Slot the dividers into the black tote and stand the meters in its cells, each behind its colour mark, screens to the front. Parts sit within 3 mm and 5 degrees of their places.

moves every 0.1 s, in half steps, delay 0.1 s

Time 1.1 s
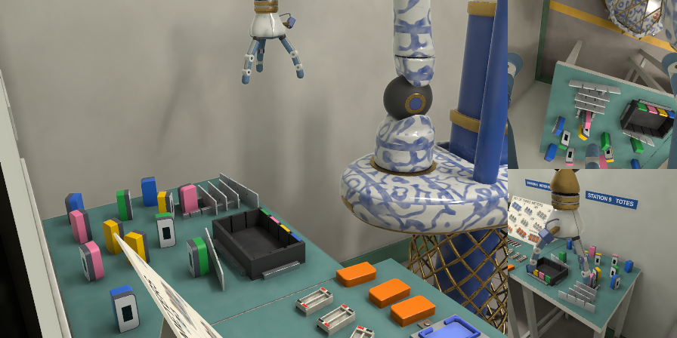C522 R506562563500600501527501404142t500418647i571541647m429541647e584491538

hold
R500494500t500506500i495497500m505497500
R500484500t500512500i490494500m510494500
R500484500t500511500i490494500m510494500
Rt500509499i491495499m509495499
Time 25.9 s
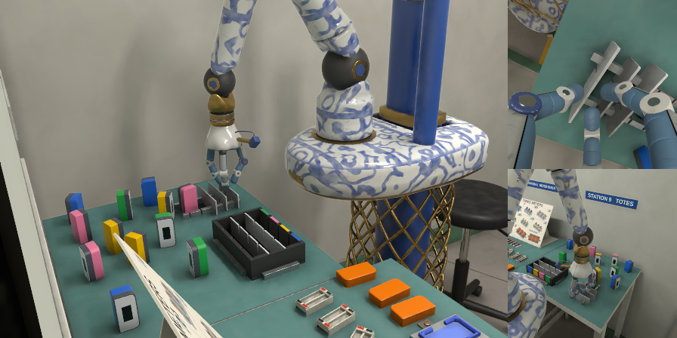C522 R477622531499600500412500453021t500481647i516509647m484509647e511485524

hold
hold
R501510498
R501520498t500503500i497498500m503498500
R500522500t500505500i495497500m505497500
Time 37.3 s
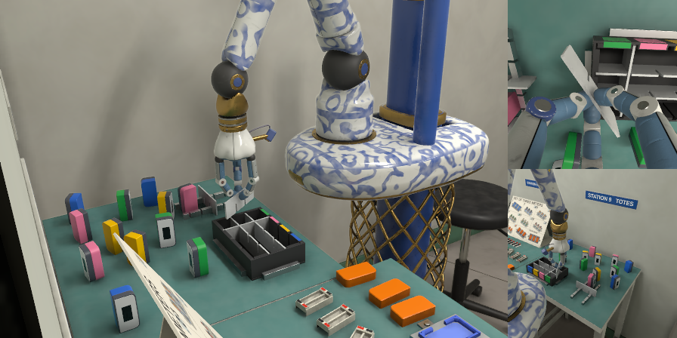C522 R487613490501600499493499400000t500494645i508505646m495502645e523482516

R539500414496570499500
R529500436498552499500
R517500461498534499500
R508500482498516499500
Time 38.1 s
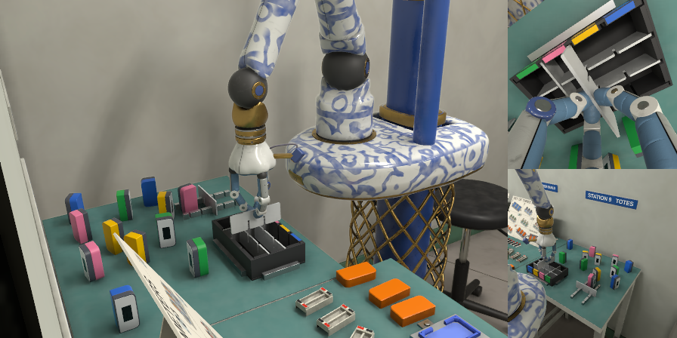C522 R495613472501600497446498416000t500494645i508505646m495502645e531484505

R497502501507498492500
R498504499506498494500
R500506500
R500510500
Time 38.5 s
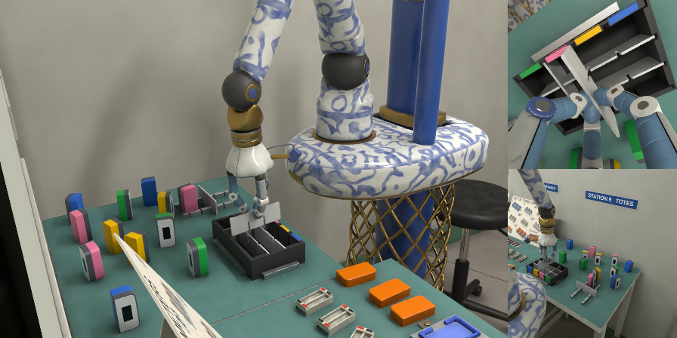C522 R495614472505600501448504415000t500494645i508505646m495502645e529486503

R498514499
R496510499
R496504499
R498506499497500501500
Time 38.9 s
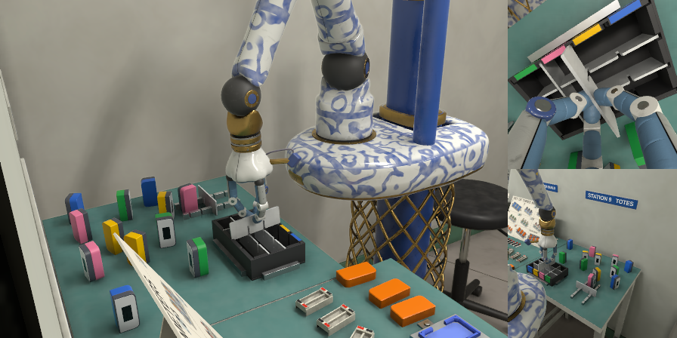C522 R494616472505600501448504415000t500494645i508505646m495502645e528487502

R500514500497500503500
R502520501498500506500
R504522501498500508500
R503522503496500507500
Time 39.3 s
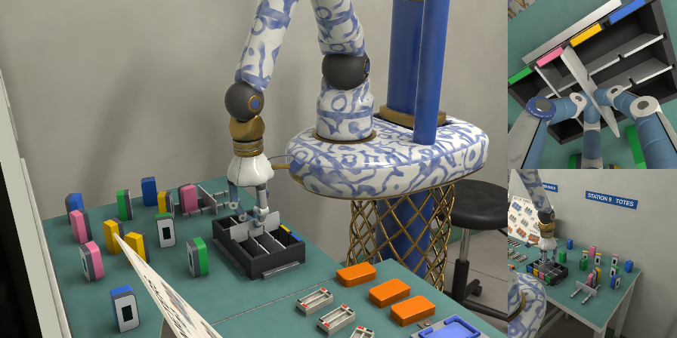C522 R494619472502600500448501415000t500494645i508505646m495502645e527488501

R501520503496500505500
R501512503
hold
hold
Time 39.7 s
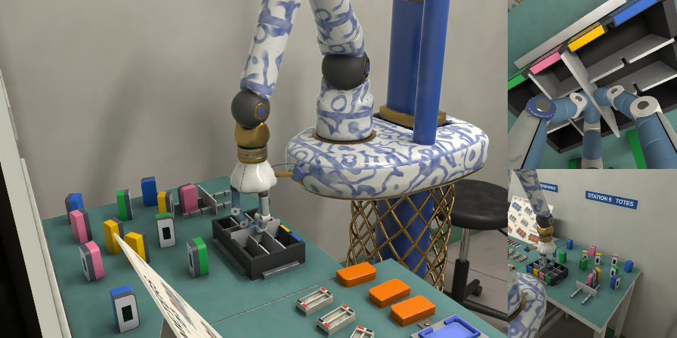C522 R495623472499600498448497415000t500494645i508505646m495502645e526489499

hold
Rt500517490i478487484m521488484
Rt500501500i499500500m501500500
Rt500499500i501500500m499500500
Rt500499499i501500499m499501499
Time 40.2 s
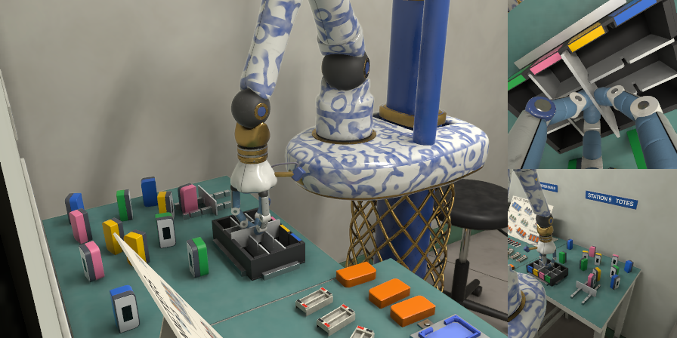C522 R495623472499600498448497415000t500493646i509505646m494503646e526489499

Rt500498499i500500499m499501499
Rt500498499i501501499m498501499
Rt500493500i506504499m493504500
Rt500491501i507504500m492505501
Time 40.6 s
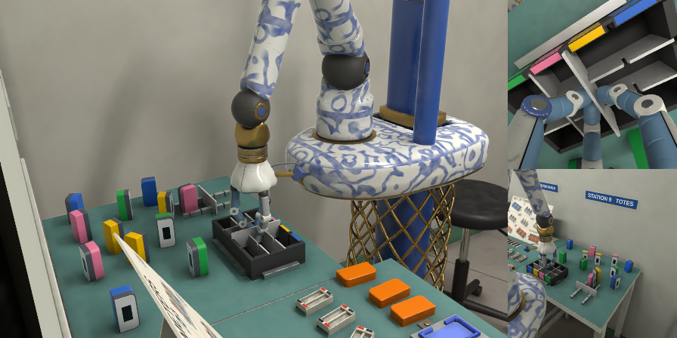C522 R495623472499600498448497415005t500491645i511506646m492504645e526489499

Ri505503500
R500500500t500494502i501500501
Rt500494502
Rt500494502
Rt500493503m497503502
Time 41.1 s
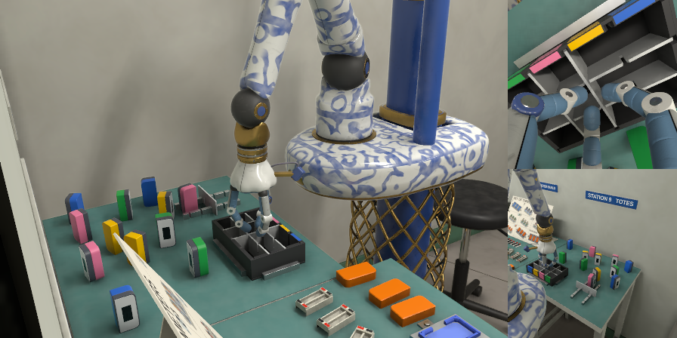C522 R495623472499600498448497415017t500485645i516509647m486507646e526489499

R501498503t500493503
R501494504t500492503
Rt500492503m497503502
R499498502m498501501
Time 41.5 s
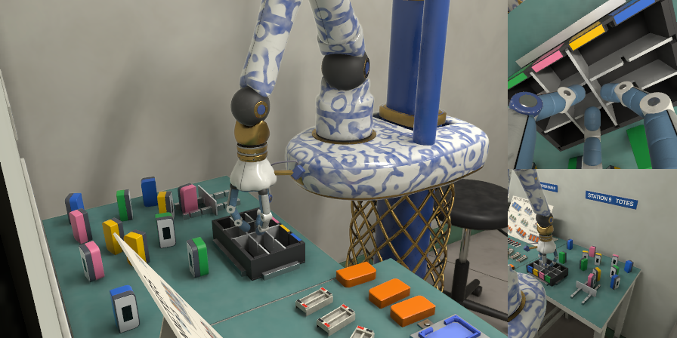C522 R495622472499600498448497415021t500481647i516509647m484510647e527489500

Rt500496502m500499500
Rm501499499
Rt500498501
Rt500499501
R495492509500494500500
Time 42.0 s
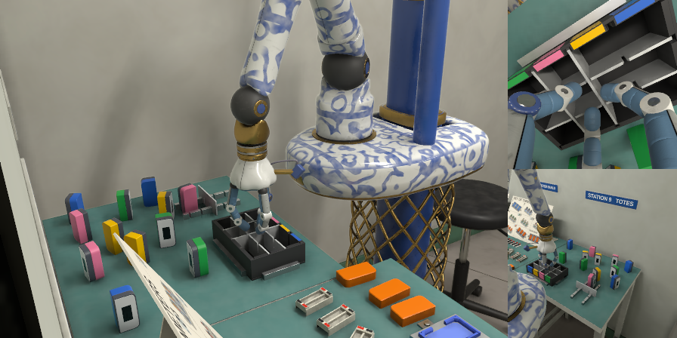C522 R495621472499600498448497415022t500479648i516509647m484509647e527488500

R486476523500482500500t500501500
R472468546500460500500t500503499
R455474572502434501500t500503498
R445486591502418501500i500501500m499500500
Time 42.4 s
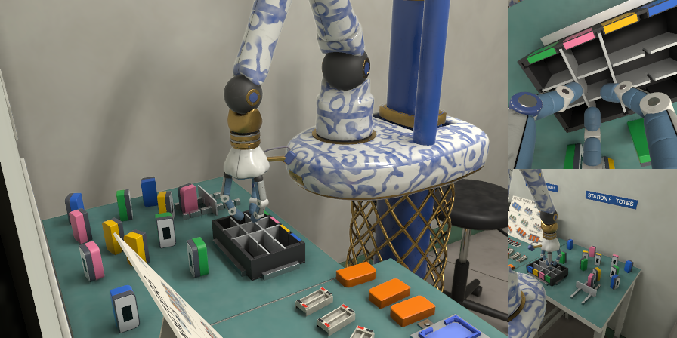C522 R490617480499600498467497405022t500480648i516509647m484509647e526485506

R440494600502412501500e459492560
R439498604502408501500
R437500603504408501500
R437504602503410503500
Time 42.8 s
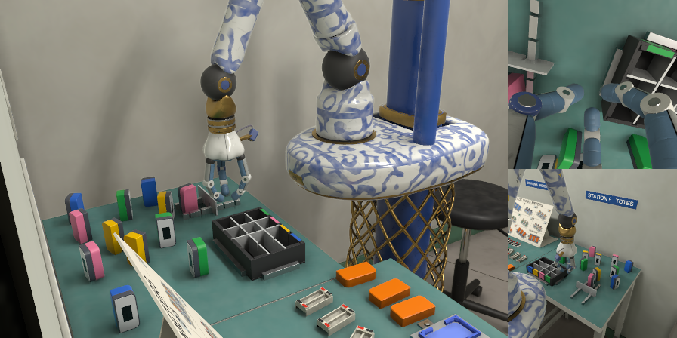C522 R477615501500600499533499406021t500481646i516510647m483509647e517483520

R440510598502412501500
R452520583502426501500
R466530558502448501500
R481528532502470501500
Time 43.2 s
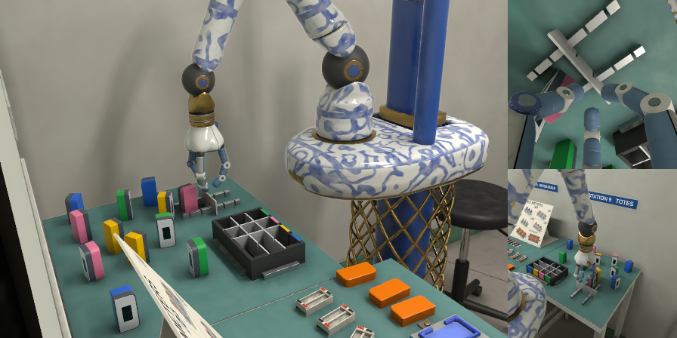C522 R465619521500600500580500440021t500481646i516510647m483509647e507486534

R492514512
hold
hold
hold
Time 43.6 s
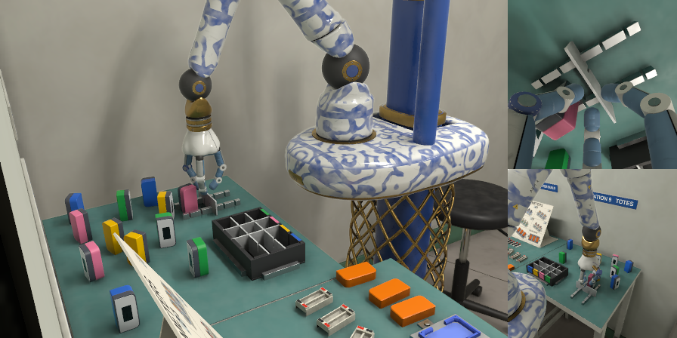C522 R464622523500600500585500447021t500481646i516510647m483509647e503488536

R500510500
R500520500t500503500i498498500m503499500
R501520498t500505500i496497500m505498500
R501518498499500502500i496497500
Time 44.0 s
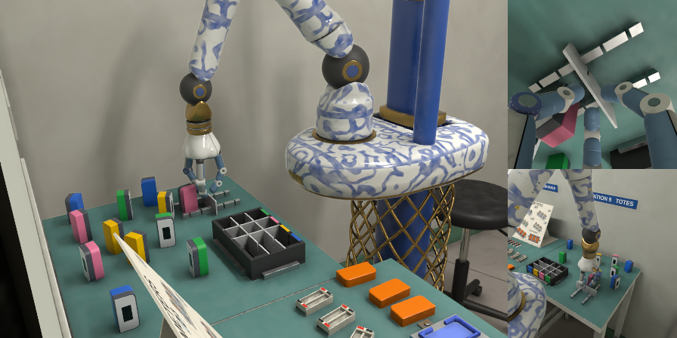C522 R464624523500600500585500447019t500483647i515509647m484509647e501489536

R500512500t500505500i495497500m505497500
R500506500t500505500i495497500m505497500
R500502500t500505500i495497500m505497500
Rt500505500i495497500m505497500
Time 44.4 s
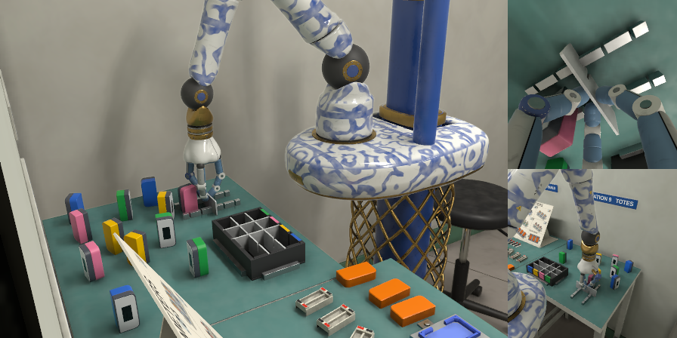C522 R464627523499600500585501447007t500489647i510506647m490506647e499491535

Rt500499500i499500499m506497499
Rt500506497i490495495m509495495
Rt500519488i474485480m524487481
Rt500530479i463479465m534481465
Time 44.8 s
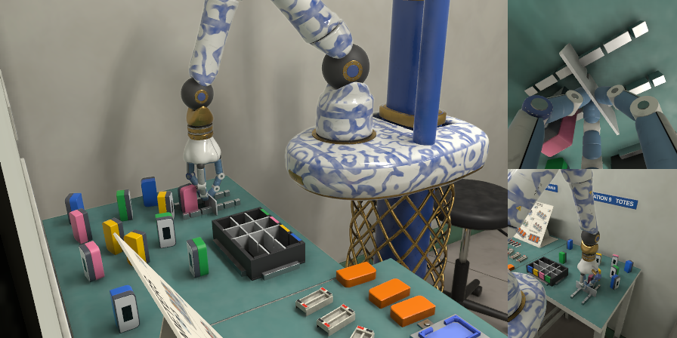C522 R464627523499600500585501447002t500491646i509505647m493503647e499491535

Rt500531475i461477458m536480460
Rt500530476i462478459
R500496500m535481462
R500480500
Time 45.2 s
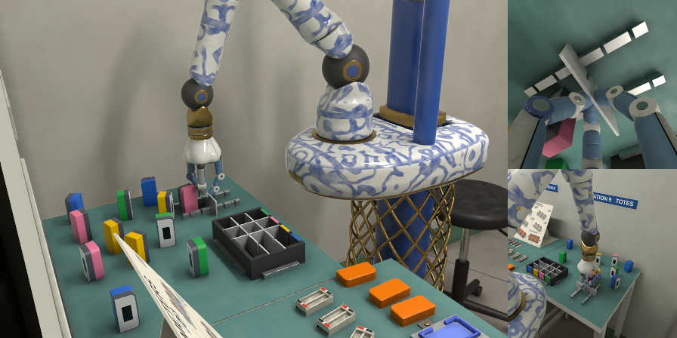C522 R464627523499600500585501447000t500494645i508505646m495502645e499491535

R500462500t500529477i462477460
R500442500
R501434498500502500500
R508454488500510500500
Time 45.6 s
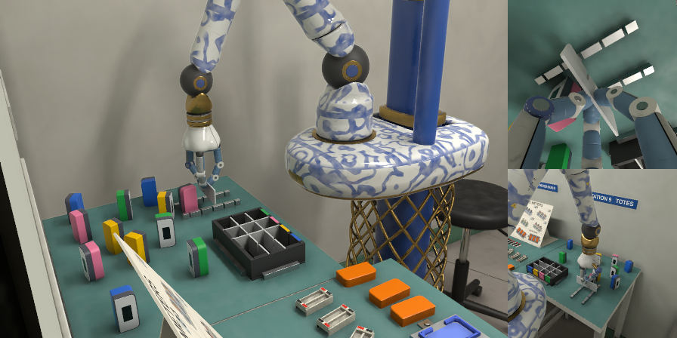C522 R464615523498600500584501446000t500494645i508505646m495502645e508485537

R516480470499522497500
R532494441499542497500
R548498419500560500500
R556500405500570500500
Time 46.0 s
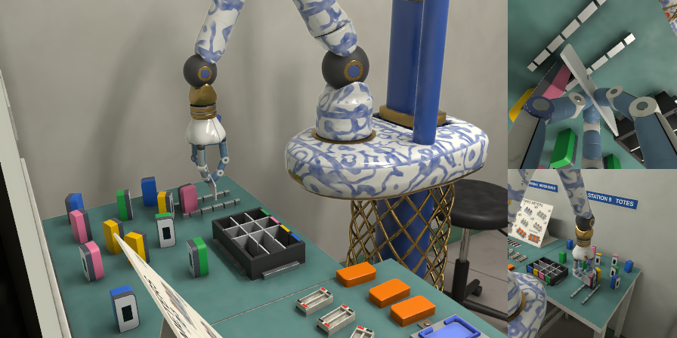C522 R469613514499600500570500428000t500494645i508505646m495502645e512483534

R558500399498576499500
R561500398498578499500e539500433
R561500398498576499500
R561500398498576499500
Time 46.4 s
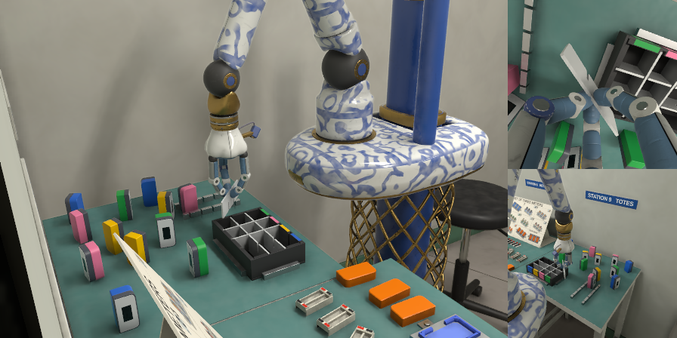C522 R482613492498600500521500402000t500494645i508505646m495502645e519482520

R558500399498576499500
R558500401498574499500
R555500409498568499500
R539500431498552499500
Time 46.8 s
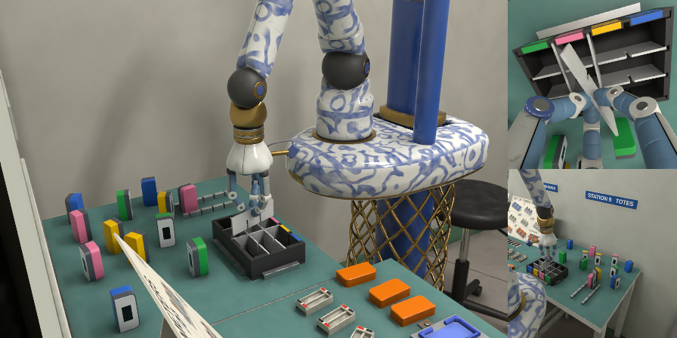C522 R495613470498600500466499406000t500494645i508505646m495502645e528484506

R524500457498534499500
R511498480498516499500
hold
R500500500
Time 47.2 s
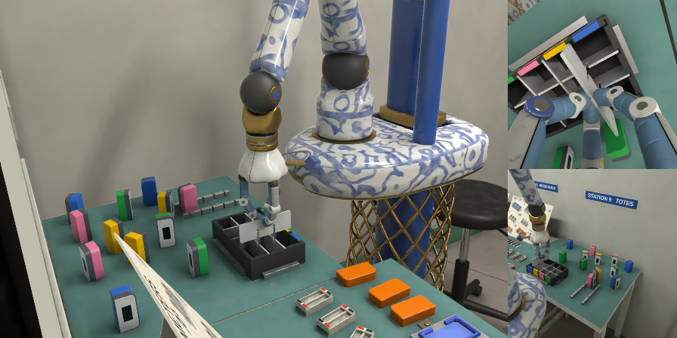C522 R500613462498600499447499415000t500494645i508505646m495502645e533486501

R500500500
R500500500499500502500
R501504503495498509500
R503510503489496513500
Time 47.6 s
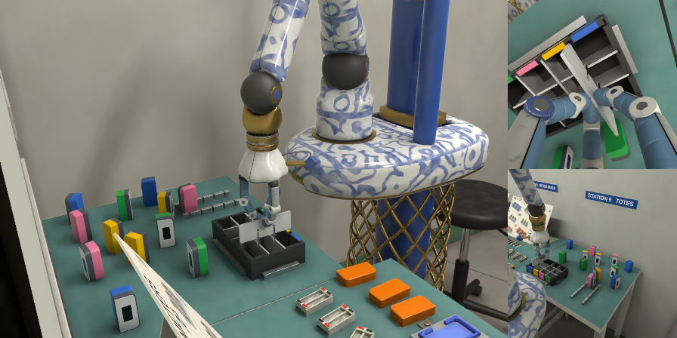C522 R499613462497600499447497415000t500494645i508505646m495502645e534486501

R503512503492496510500
R502514501
R502510501
R503504503
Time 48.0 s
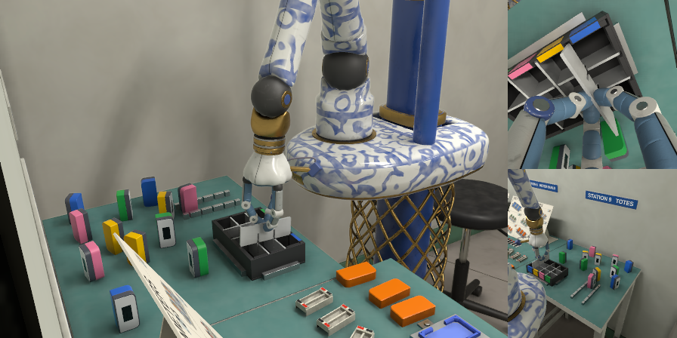C522 R500616462491599494449491414000t500494645i508505646m495502645e535485500

R503506503501500498500
R500514500501500496500
R496520499504500495500
R496522499504500493500
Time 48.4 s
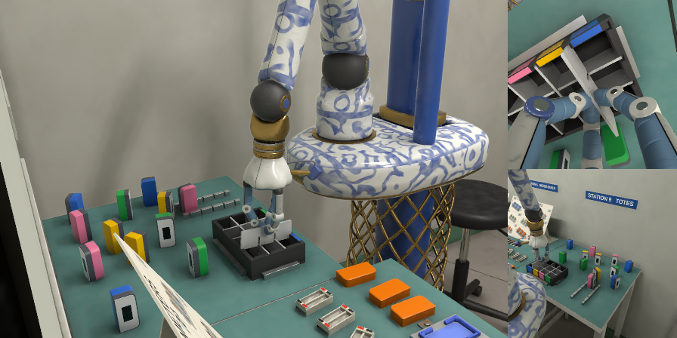C522 R500618462493600495449492414000t500494645i508505646m495502645e534486499

R499524497502500492500
R498522499
R498514499501500498500
hold
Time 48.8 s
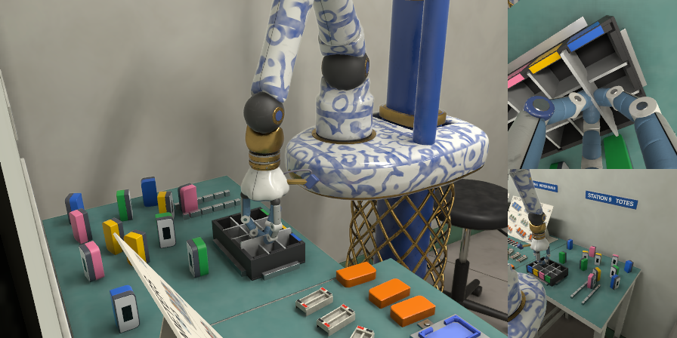C522 R500623462497600497449496414000t500494645i508505646m495502645e529490496

hold
hold
hold
hold
